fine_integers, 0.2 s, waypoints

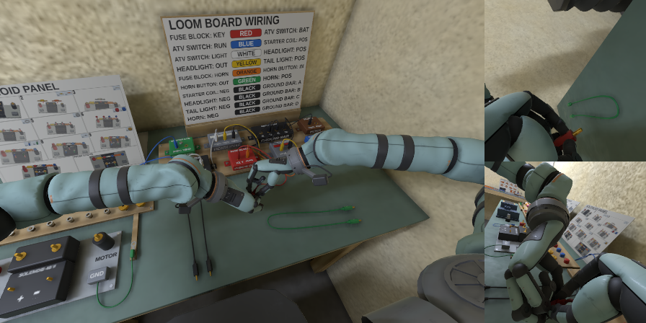R 362 -134 137, -26 48 -84, 63 75 23, 0, tips 13 30 104, 13 49 105, 5 37 57. L 361 -131 115, 46 -54 -71, 76 65 0, 0, tips 15 -29 90, 16 -47 91, 6 -38 53. Base. Head -16 43. Camera 119 -24 545, 64 -20 -74, -27 -96 2
36192,-13389,13711,-8352,-25363,-5356,11,1285,3016,10447,1329,4913,10542,500,3660,5742,36129,-13148,11520,10053,21755,-4188,14,1479,-2941,8969,1554,-4675,9128,557,-3755,5253,0,0,0,-2788,7510

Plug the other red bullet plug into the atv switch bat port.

36147,-13358,13669,-8342,-25375,-5355,0,1396,4277,10049,1518,3806,10149,498,3648,5559,36162,-13179,11531,10059,21770,-4187,39,1703,-4719,7898,1944,-2989,7965,555,-3757,5244,3,2,3,-2815,7510
